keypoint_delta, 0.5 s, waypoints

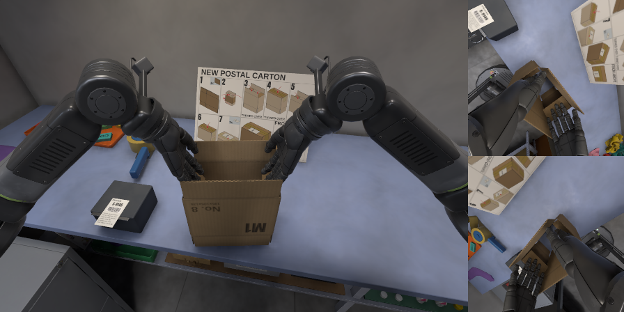R 15 292 339, -94 34 7, 34 92 19, 31, tips 55 104 74, 26 144 96, 4 156 98, -19 148 93, -40 124 84. L -22 292 339, 93 33 13, 35 -92 -18, 30, tips 55 -104 74, 27 -142 99, 2 -155 100, -19 -146 96, -40 -124 84. Base. Head -2 37. Camera 1359, 0 66 75, 100 0 0

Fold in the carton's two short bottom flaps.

R525463499498436498476450500t499500500i501500500m501501500r501497504l501497503 L475462497501438500523452503t501501500i501498497m502498496r501501501l500504504 B500500500
